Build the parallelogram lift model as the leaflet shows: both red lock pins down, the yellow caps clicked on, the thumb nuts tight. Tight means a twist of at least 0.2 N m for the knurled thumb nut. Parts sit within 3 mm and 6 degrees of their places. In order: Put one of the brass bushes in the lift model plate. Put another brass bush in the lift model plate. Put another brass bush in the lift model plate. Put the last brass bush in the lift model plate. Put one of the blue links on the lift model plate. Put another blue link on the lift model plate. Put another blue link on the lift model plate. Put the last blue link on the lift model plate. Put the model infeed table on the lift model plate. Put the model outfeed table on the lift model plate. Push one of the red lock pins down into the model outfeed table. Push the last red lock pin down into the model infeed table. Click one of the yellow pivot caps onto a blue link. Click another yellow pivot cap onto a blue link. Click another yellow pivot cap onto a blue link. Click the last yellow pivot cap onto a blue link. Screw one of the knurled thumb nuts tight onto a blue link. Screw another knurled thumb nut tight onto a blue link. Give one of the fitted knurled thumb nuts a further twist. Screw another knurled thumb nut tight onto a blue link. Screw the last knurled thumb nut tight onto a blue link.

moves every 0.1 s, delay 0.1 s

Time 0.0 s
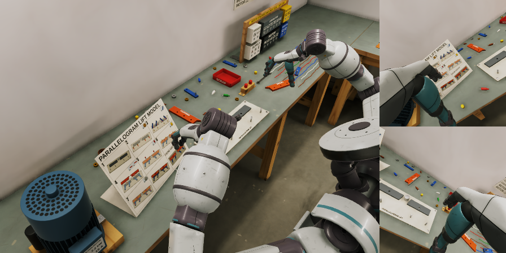C542 R610709567501600500427501568119t521486652i530630654m506630655e723719552 L503707440500600500573500432119t522514652i530370654m506370654e495704322

hold
R500498500 L500498500
R500494499e498498500 L500494499e498502504
R501488499e497494500 L501488499e498501507
R501484499e498489499 L501484499e499496506
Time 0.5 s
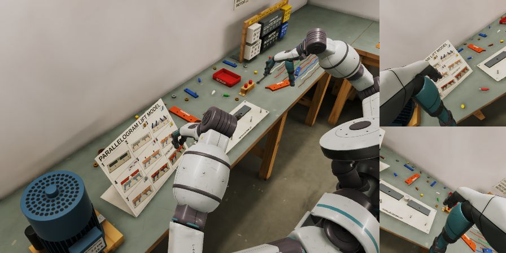C542 R610707567501600500427500568119t521486652i530630654m506630655e722719552 L503705440500600500573500432119t522514652i530370654m506370654e495704323

R501480500e498485498 L501481500e500491506
R500475500e498479498 L501476500500500501500e501485506
R500472500501500500500e497477498 L501473500e501484506
R500470499e495477499 L500469500e500483508
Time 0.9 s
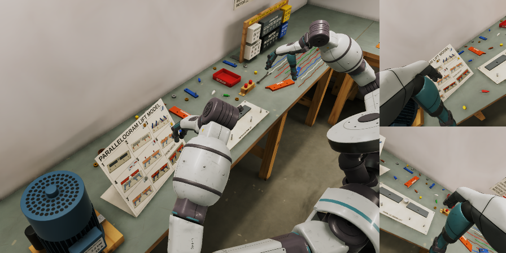C542 R610697567501600500427500568119t521486652i530630654m506630655e721712552 L503696439499600500573501432119t522514652i530370654m506370654e494701326

R500471500e496478499 L499471500e501483508
R500476500e499478498 L499476500500500500500e502482504
R500479500e500479498 L500479500e502483502
R500480500e500481498 L501480501e501484503
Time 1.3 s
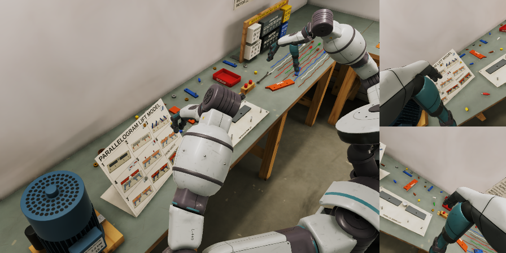C542 R610686567501600501427500568119t521486652i530630654m506630655e720703551 L503685439499600500573501432119t522514652i530370654m506370654e495693328

R500480500e499482498 L500480501e501485503
R499479501e500480498 L500479501e502484503
R499478500e500479498 L500478500e502482503
R500477500e500478498 L500477500e502482503
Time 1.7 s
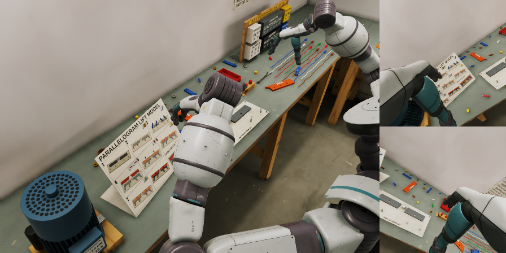C542 R610677567501600501427500568119t521486652i530630654m506630655e719695550 L503676440499600500573501432119t522514652i530370654m506370654e495686330

R500475500e499478498 L500475500e501482504
R500476500e499478499 L500476500e501482504
R499480500e499482499 L499481500e501485503
R500481500e499483499 L499482500e501486503
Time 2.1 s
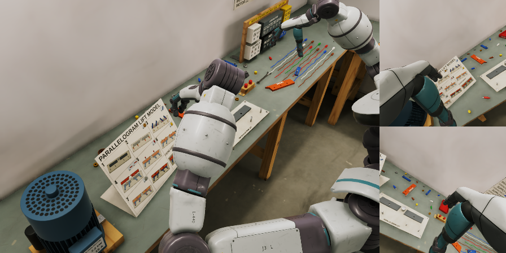C542 R610667567501600501427500568119t521486652i530630654m506630655e718685550 L503666439499600500573501432119t522514652i530370654m506370654e496679331

R500481500e500482498 L500481500e501485503
R500479500e501480498 L500479500e501483504
R500478500e500479498 L500478500e501483504
R500476501e499478499 L500476500e501482505
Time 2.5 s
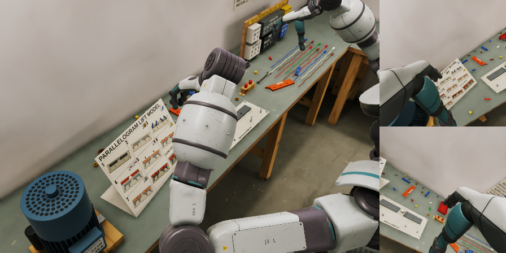C542 R610659567501600501427500568119t521486652i530630654m506630655e718677549 L503658439499600500573501432119t522514652i530370654m506370654e496673333

R499479501e500481499 L500479501e501484504
R499481500e500481498 L500481501e501486505
R499482500e501480498 L500482500e502486504
R500484500e504480497 L500484500e502486502
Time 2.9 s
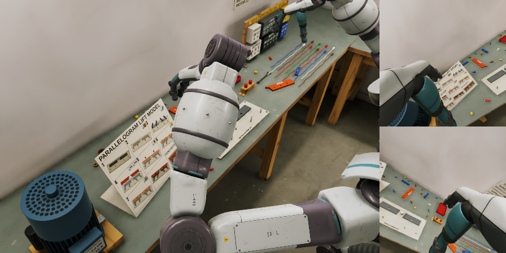C542 R610650567501600501427500568119t521486652i530630654m506630655e718669549 L503649440499600500573501432119t522514652i530370654m506370654e497666335

R500489500e504485497 L500489500e502491502
R500494500e501492499 L499494501e501498505
R499499501 L499499501e500503505
L499501501499500499500
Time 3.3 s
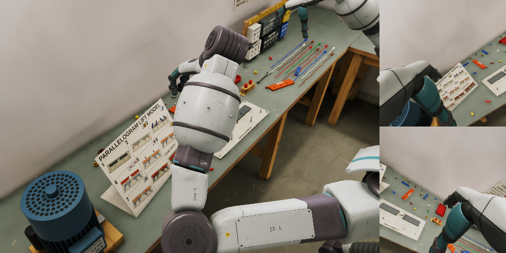C542 R610647567501600501427500568119t521486652i530630654m506630655e719662548 L503645440499600500573501432119t522514652i530370654m506370654e498662336

hold
L501498500500500500500
L501499499
hold
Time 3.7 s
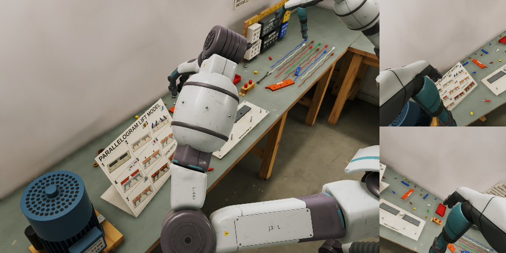C542 R609647567501600501427500568119t521486652i530630654m506630655e719663548 L503645440500600500573500432119t522514652i530370654m506370654e497663337

Ri498500500m500488500
Ri495500500m500458491
Ri493500499m501433464
Ri494500499m503441445
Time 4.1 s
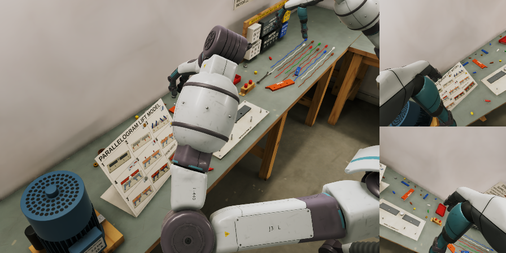C542 R609647567501600501427500568108t521486652i527629653m506601650e719663548 L503645440500600500573500432119t522514652i530370654m506370654e498663337

Rm501468454
Rm500491478
Rm501497491
Rm501499494
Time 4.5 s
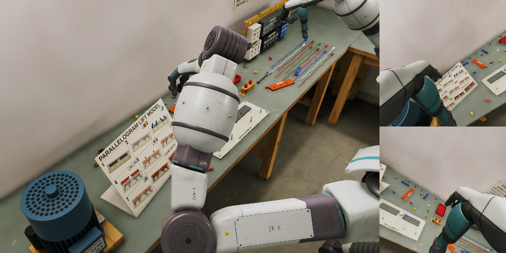C542 R610647567501600501427500568085t521486652i522629653m508555599e719662548 L503645440500600500573500432119t522514652i530370654m506370654e498663337

Rm501500495
Re504494499
R500500500499500500500e509488498
Re512484497
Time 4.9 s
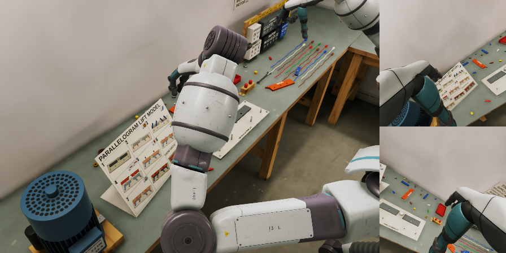C542 R609647567501600501427500568085t521486652i522629653m509554593e719662547 L503645440500600500573500432119t522514652i530370654m506370654e498663337

Re514483496
Re514484496
R501500499e513486496
R501501500e512486496
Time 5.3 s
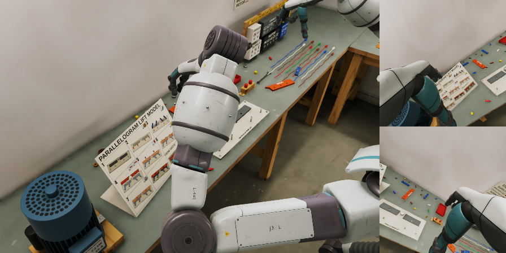C542 R609647567501600500427501568085t521486652i522629653m509554593e724655546 L503645440500600500573500432119t522514652i530370654m506370654e498663336

Re510484496
Re509487497
Re509487496 Le500500501
Re509486495
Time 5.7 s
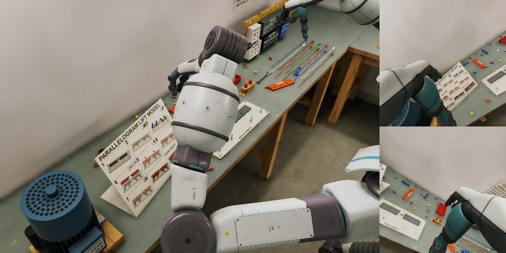C542 R610647567501600500427501568085t521486652i522629653m509554593e728649544 L503645440500600500573500432119t522514652i530370654m506370654e498663336

Re507487496
R500500500e507489496
Re506488496
R501501500e508487495
